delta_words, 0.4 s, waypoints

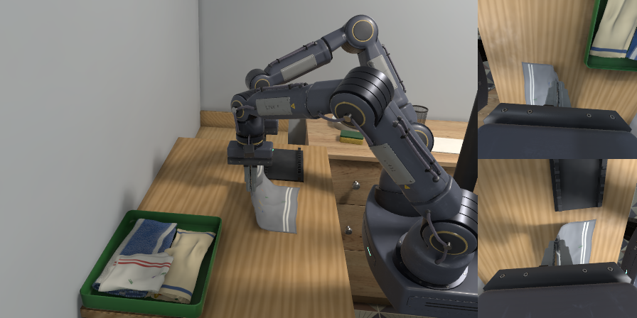R 76 587 1187, 5 100 -2, 99 -5 -14, 9. L 45 576 973, 6 100 -1, -99 6 14, 2. Base. Camera 706, 1 46 89, 100 -2 0

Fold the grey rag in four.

R left 30 down 24 away 4 tipaway 1 tipleft 2 close 3 L left 31 down 25 away 4 tipleft 3 close 2 B500500500
